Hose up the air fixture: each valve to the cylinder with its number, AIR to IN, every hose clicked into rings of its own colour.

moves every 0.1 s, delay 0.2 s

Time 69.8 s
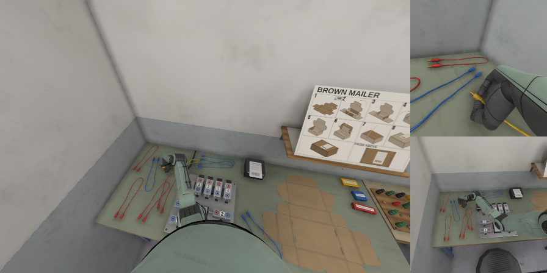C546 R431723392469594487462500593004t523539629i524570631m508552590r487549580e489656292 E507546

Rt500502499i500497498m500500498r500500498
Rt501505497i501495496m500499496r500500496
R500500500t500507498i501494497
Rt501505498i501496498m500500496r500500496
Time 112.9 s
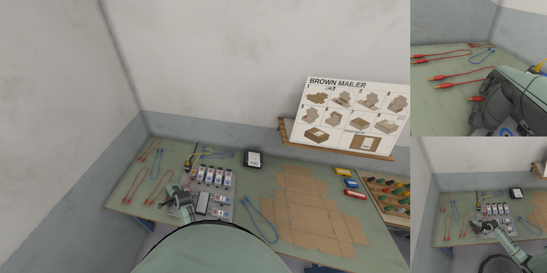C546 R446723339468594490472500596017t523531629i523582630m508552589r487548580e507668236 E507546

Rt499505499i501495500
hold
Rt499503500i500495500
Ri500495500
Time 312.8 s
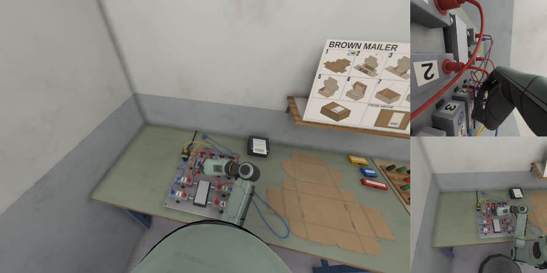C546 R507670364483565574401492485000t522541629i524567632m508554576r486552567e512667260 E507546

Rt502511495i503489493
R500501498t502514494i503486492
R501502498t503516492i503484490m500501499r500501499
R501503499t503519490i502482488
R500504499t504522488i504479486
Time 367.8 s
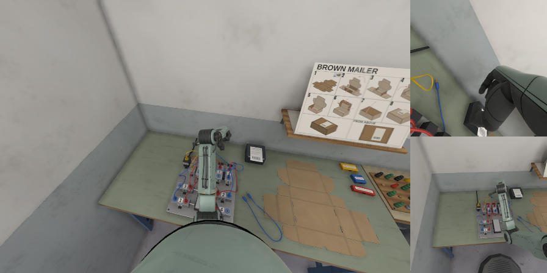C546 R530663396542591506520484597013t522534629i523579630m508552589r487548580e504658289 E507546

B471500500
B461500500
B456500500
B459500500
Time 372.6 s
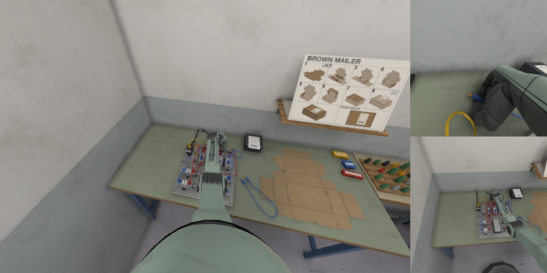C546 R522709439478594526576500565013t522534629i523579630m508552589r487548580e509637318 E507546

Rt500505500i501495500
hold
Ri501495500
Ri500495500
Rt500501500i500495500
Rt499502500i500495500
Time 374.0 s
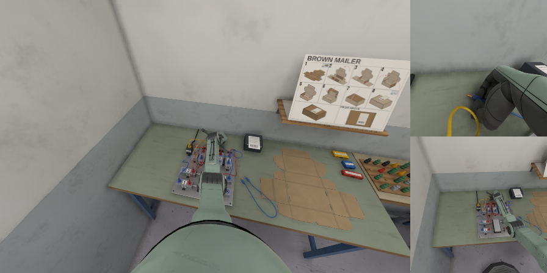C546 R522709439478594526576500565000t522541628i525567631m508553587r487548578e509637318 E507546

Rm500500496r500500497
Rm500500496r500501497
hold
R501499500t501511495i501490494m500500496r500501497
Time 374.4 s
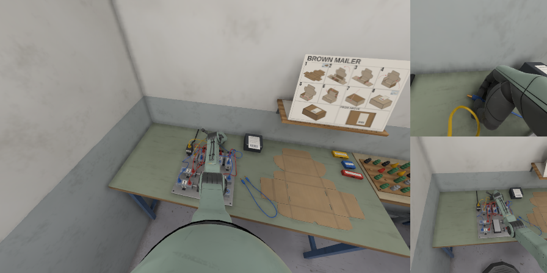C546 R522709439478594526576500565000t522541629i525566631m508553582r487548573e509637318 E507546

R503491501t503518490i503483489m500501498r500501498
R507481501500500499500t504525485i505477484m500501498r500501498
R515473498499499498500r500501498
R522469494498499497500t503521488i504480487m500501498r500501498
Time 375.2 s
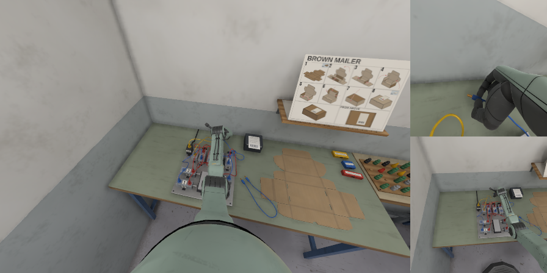C546 R530696438481595524575498566000t522542628i525566631m508554576r486551568e512640315 E507546

R531476474494495492500t504525485i506476483
R531479471494495491500
R530484467494494490500
R529487465493494489500
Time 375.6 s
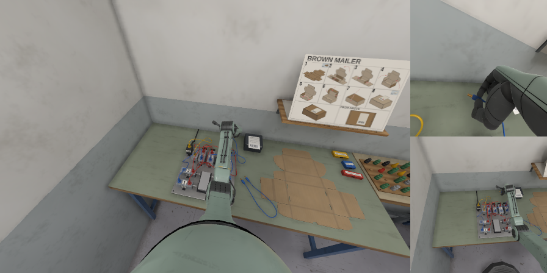C546 R546682427492598516570494571000t522542629i525566632m508554575r486552567e517643310 E507546

R525491462492494488500
R520493459491493487500
R512495456491493486500
R503496454490492486500
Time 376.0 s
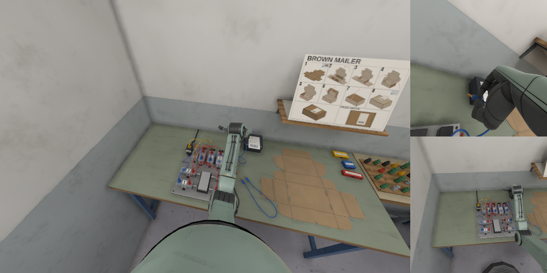C546 R559676411507600507562490578000t522542629i525566632m508554575r486552567e519649302 E507546

R494497453490492486500
R489496454490493485500
R486495454490494486500
R484494454490494487500
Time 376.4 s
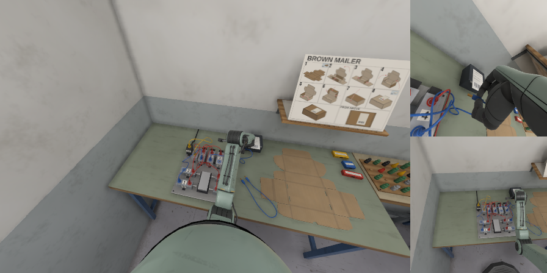C546 R563673393525597497552489585000t522542629i525566632m508554575r486552567e515657289 E507546

R481495456491494487500
R476496458492495488500
R472498459492495488500
R471499459492495489500
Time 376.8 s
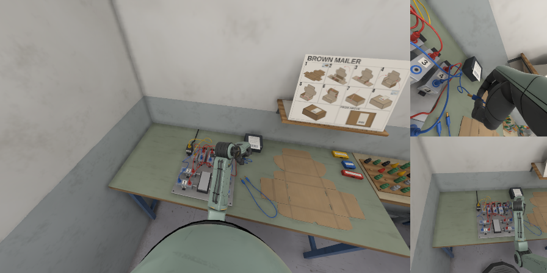C546 R556670370548587488539491592000t522542629i525566632m508554575r486552567e509664274 E507546

R472501459492495489500
R472503459492495489500
R474511461493495490500
R478520466493496491500
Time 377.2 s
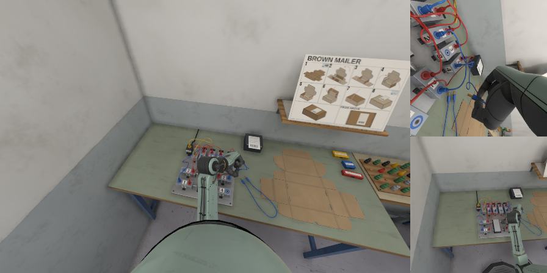C546 R545669351563576484530495595000t522542629i525566632m508554575r486552567e504668256 E507546

R487528480495497494500
R495532494
R499528499t503523487i505477483
R500520500t503520489i505479485
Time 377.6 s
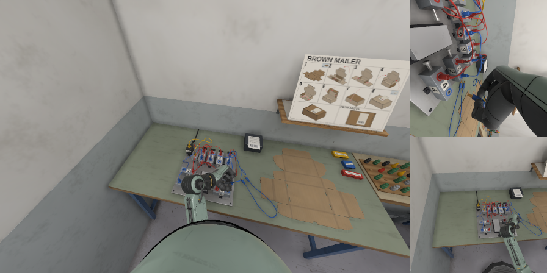C546 R536674338573566483524499597000t522542629i525566632m508554575r486552567e505668239 E507546

R499510499t502518491i504481487
R499503499t501514493i503485490m500500499r500501499
Rt501511495i503487492
hold
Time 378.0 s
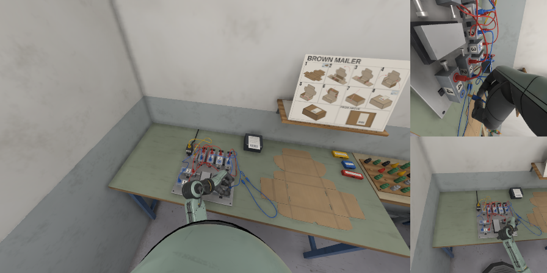C546 R536685337574565482523500597000t522542629i525566632m508554576r486552567e505668236 E507546

Rr500499501
Rt503513494i495491494m500500501
hold
hold
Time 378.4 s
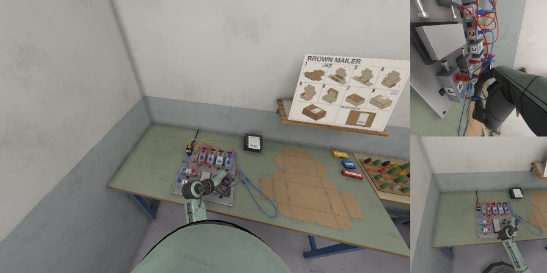C546 R536685337574565482523500597000t520542629i533563630m508554575r486552566e505668236 E507546

Rt504512494i502488492
hold
hold
hold
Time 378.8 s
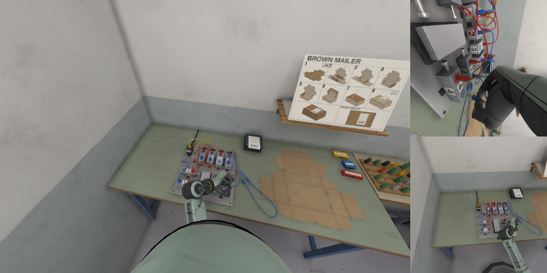C546 R536685337574565482523500597000t521542629i526566632m508554576r486552567e505668236 E507546

hold
hold
hold
hold
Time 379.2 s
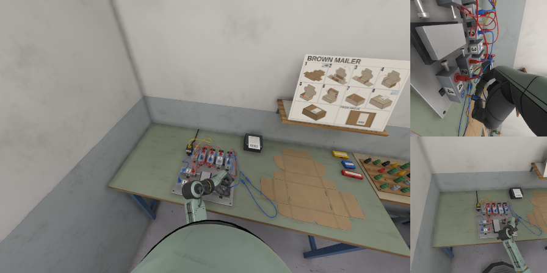C546 R536685337574565482523500597000t522542629i530565631m508554576r486552567e505668236 E507546

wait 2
R504503499510505492500t503513494i497488493
R507507498519509484500
R505507498517506486500t504514493i499487492
R502506500508502494500t504516491i503485490
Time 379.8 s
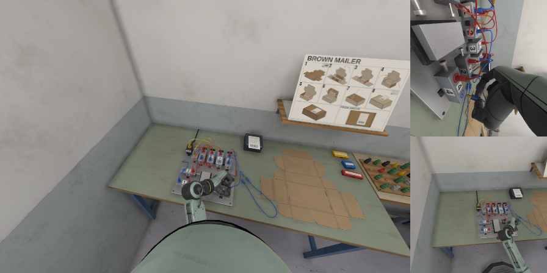C546 R537685337576563484527493596000t522542629i528566631m508554576r486552567e506668234 E507546

R501506500t504518490i503482488
R500505500i500483488
R500504500t503513493i501487492m500500499r500501499
R502503501t502512494i502488493
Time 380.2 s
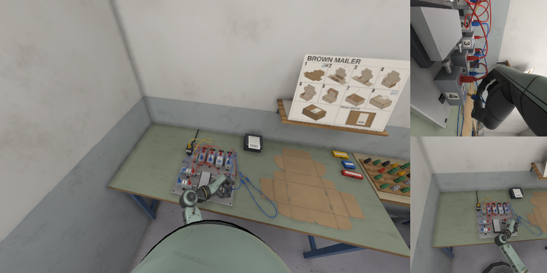C546 R538688337582555488530475592000t522542629i526566632m508554576r486552567e507667231 E507546

R501503501t503513493i503487492
R499503500t502516491i503485490m500500501r500499501
R496503500t503518490i504482489
R493504501t503520489i502479486
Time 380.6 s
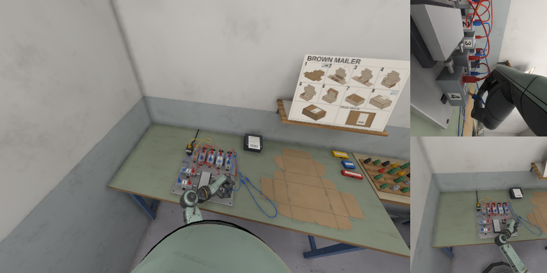C546 R539689337582555489530475592000t523542629i525566631m508554575r486553566e507667232 E507546

R492503502t504522487i503478485
R492503502t505525485i506476483
R493503501
R495503501t505524485
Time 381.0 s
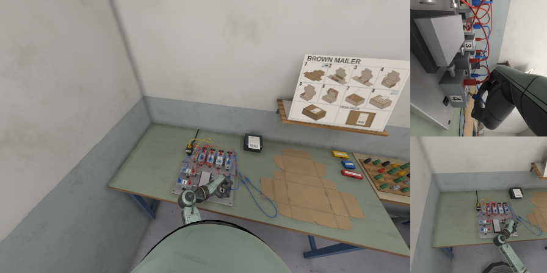C546 R536689337582555489530474592000t522543629i525567632m508554576r486551567e508668233 E507546

R496503502
hold
hold
hold
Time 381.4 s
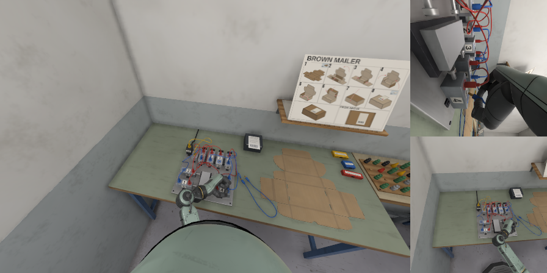C546 R534689338582555489530474592000t523543629i524567631m508554576r486551567e507668234 E507546

R500500500
R500497501
R500493501
R500491500t503521488i505479486m500500499
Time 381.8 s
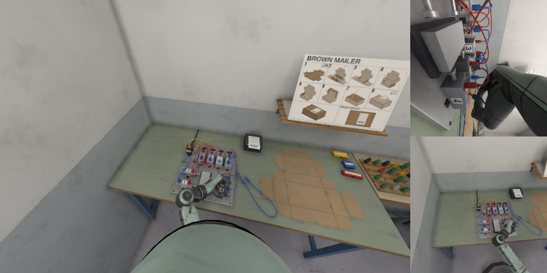C546 R534689338582556489530475592000t523543629i525567631m508554576r486551567e507668234 E507546

R500493499t502517491i504483489m500500498r500501498
R500496500t501513494i503486492
R500498500t501511494i502488492r500501499
Rm500500501r500500501
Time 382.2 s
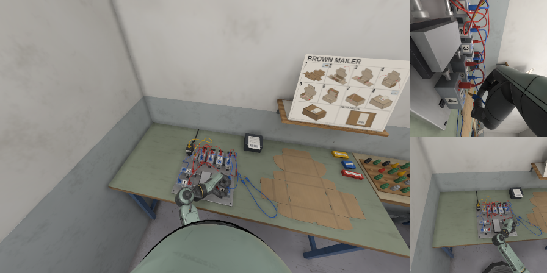C546 R534686338582556488530475592000t523543629i525566631m508555575r486552567e507668234 E507546

R500500500
hold
hold
hold
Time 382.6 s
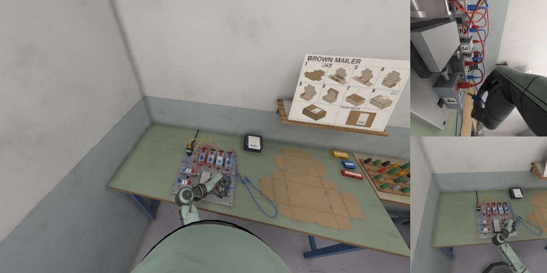C546 R534685338582555488530475592000t523542629i524566631m508554574r486552566e507668234 E507546

hold
hold
hold
hold
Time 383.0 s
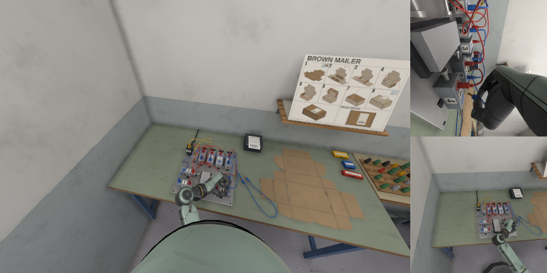C546 R534686338582555488530475592000t523542629i524566631m508554575r486552567e507668234 E507546

hold
hold
hold
R502500499496499502500
R504500499492497504500
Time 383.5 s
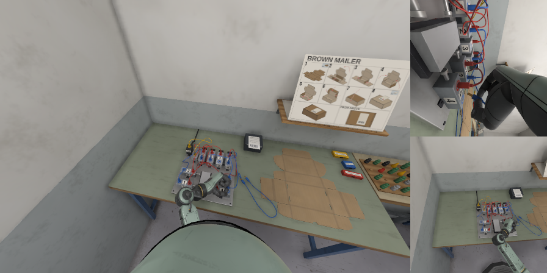C546 R534686338582555488530475592000t523542629i525566631m508554575r486552567e507668234 E507546

R504500499491496505500
R504500498490497504500t501515493i503485491m500500501
R505500498490497504500t501517491i504483489r500499501
R504501499491497504500t502519489i504481487
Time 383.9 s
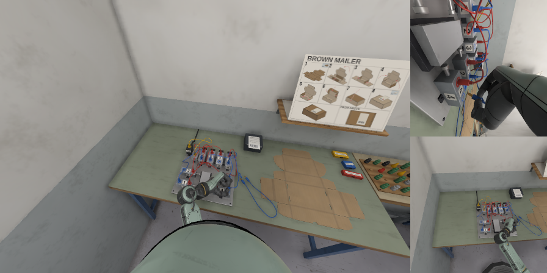C546 R535686337580558486527486595000t523542629i525566631m508554575r486552567e507668234 E507546

R502500499495498503500t502521488i504479485
Rt503524486i505477483
Rt502520489i504480486m500500499r500501499
Rt502516491i503483489m500500498r500501498
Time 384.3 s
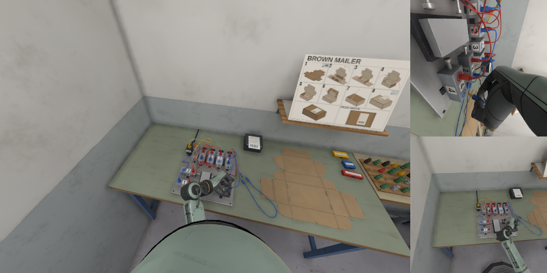C546 R537686336578560482524499597000t522542629i525566631m508555576r486551567e506668235 E507546

Rt501511494i502487492
hold
Rm500500501r500500501
hold
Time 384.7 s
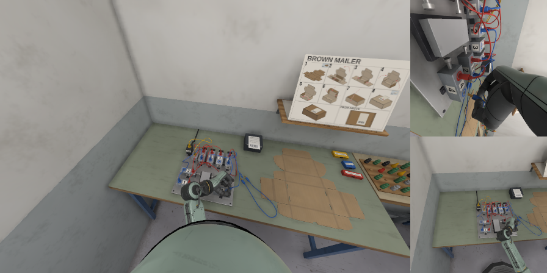C546 R537686336578560482524499597000t522543629i525566632m508555574r486552566e506668235 E507546

R501501500
R503504502
R503506502
R501506501501500500500
R500506500
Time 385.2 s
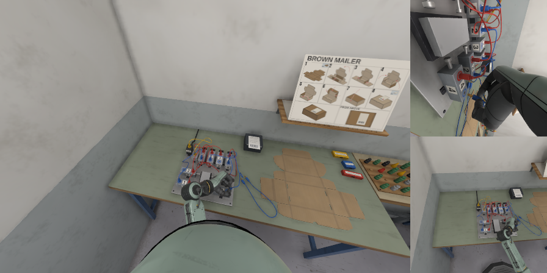C546 R537687337578560482524499597000t521542629i525566631m508555575r486552567e506668235 E507546

R500505500
R501503500
R502503500
hold
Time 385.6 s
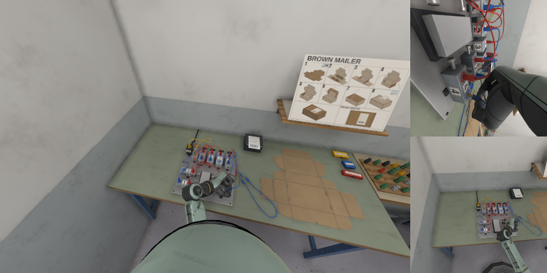C546 R538689337578560482524498597000t521542629i525566631m508555575r486552567e506668235 E507546

R500502500
R497502500
R495502501
R494502501t503514493i503485490
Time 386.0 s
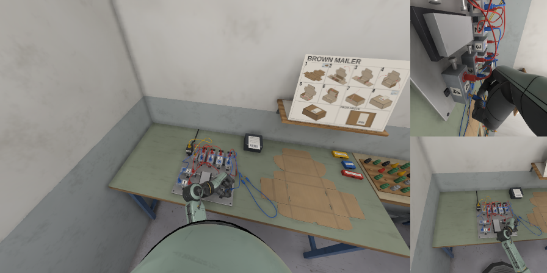C546 R538690337577561482524498597000t521542628i525566631m508555575r486552567e506668234 E507546

R493502501t504516492i504483489
R493503502t504519490i504481487
R494502502t505521489i505479485
Rt505523487i505476483
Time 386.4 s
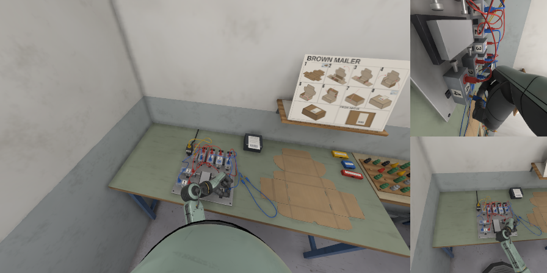C546 R536690338578561482524498597000t520542629i525566632m508555575r486552567e506668235 E507546

Rt506525485i506475482
Rt506526484
hold
hold
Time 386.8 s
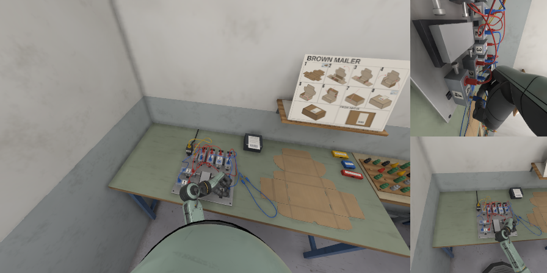C546 R535690338578560482524498597000t520543629i525567632m508555575r486552567e505668236 E507546

R496502501
R495502501500500500500
R495503501i506474480
R496503501
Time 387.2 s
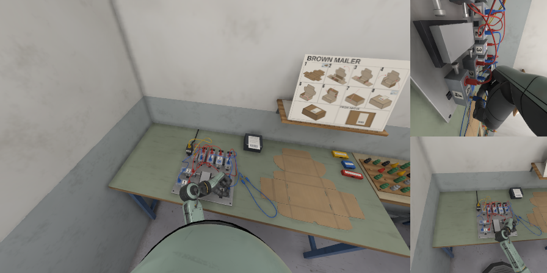C546 R534690338578560482524498597000t519543629i524567633m508555575r486552567e506668236 E507546

R497503501
R499504500
R499504500
R499505500
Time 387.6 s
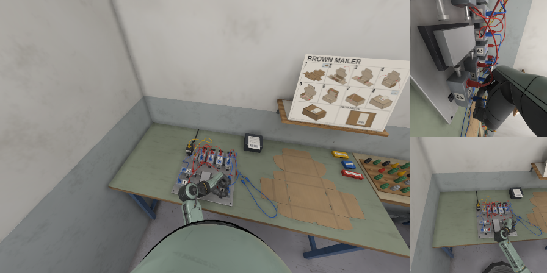C546 R534691338578560482524498597000t519543629i524567633m508555575r486552567e506668236 E507546

hold
hold
hold
hold
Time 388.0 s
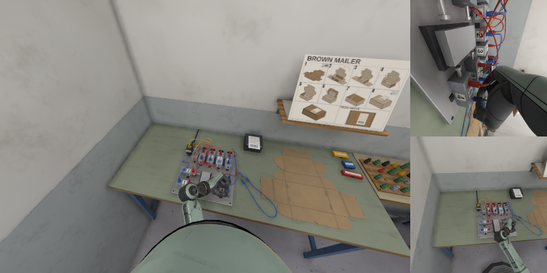C546 R534692338578560482524497597000t519543629i524567633m508555575r486552567e506668236 E507546

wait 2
R500502500i506473480
R500500500t506521488i505478484m500499503r500499502
R500500500t505508495i502492492m500499507r500498506
R500499500t503497499i499505497m500498511r500497510
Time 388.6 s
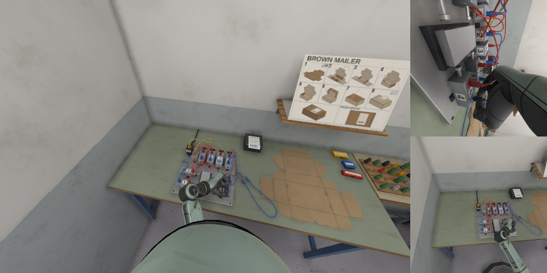C546 R534692338578560482524497597000t519543629i524567633m508555575r486552567e506668236 E507546

R502494499501500501500t503494500i499508498m500499510r500499508
R504489499502499503500t502494501i499508500r500499506
R504487499503499504500i499504500r500499504
R504487499503499504500t500499500m500500502
